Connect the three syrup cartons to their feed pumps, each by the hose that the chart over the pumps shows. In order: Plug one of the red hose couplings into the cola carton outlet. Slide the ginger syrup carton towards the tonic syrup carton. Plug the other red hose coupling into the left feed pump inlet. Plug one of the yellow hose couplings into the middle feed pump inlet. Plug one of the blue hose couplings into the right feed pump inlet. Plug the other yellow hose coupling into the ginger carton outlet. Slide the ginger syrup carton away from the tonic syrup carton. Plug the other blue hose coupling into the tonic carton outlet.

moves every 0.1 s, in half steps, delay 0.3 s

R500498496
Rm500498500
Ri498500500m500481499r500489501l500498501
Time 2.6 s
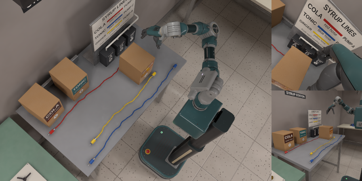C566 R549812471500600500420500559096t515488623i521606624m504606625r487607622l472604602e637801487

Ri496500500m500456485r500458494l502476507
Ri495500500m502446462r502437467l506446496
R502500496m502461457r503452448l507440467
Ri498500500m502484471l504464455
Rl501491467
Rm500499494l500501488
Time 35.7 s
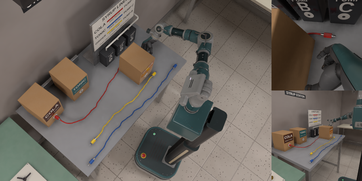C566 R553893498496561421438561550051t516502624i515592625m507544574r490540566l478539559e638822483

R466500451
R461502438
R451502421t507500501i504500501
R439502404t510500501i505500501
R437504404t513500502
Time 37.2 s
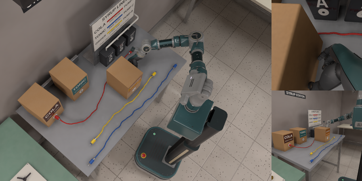C566 R526895462496562422438560551033t511517625i512586625m507544571r490540564l479539557e624826485

R456494428t503484501i502505500m500500497r500500497l500500498
R461496436t504486501i502506500m500500497l500500498
R468498447t505487501i502506500m500501498r500501499l500501499
R480498462t506489501i502507501m500500501r499502500
Ri502508501m500500503r499501502l500500502
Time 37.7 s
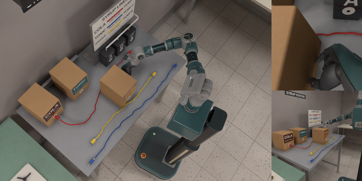C566 R516895446496562422438560550028t510519624i513580625m507544567r490540559l479540554e612829485

Rt506492500r500500503
Rt507493500m500500503l500499503
R496498486i503505500r500500502
R506490497t507494501i503506500m500500503r500500502
R515480512498502502500t507502501i503501500m500500505r500499505l501499504
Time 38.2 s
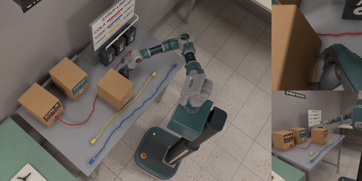C566 R512894441497562421438560550039t508510624i512585626m507544568r490541560l478540555e608830485

R530474537502508502500t505510500i501493499
R543476560506514501500t502509500i500491500
R541484566508524503500t501509500i500489500
R533496559513530505500t501506499i501491499r500500499l500500499
R526502551515532504500t502527493i503472493m500500497r500500497l500500498
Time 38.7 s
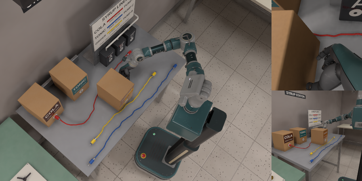C566 R515891444495562422438560551039t515510625i515585626m507544574r490540566l479539559e614828486

R523502546514532502500t500499500i500497500m499500500r499500500l500501500
R523500542514532502500t499500501i499500501m500500501r500500501l500500501
R522500540514534502500t499490503i498511503
R520500538514534502500
R520502536514532500500t500498500
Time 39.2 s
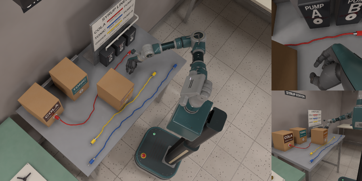C566 R523890461473570434453551572007t516531622i517561623m506544573r490540565l479539559e629823485

R518502534514532498500
R518502534516534498500
R518502532516534498500
R518504532514532498500
R516506532514532498500e492496503
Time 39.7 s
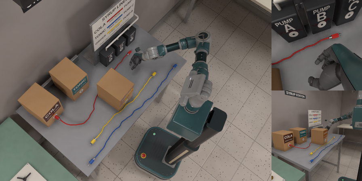C566 R528891474454577455478540589021t515521624i515572626m507544574r490540566l478539560e635822484

R514506533514532496500e484500504
R513506531516532496500
R515508530515534494500
R513508531513534494500
R511512531513534494500
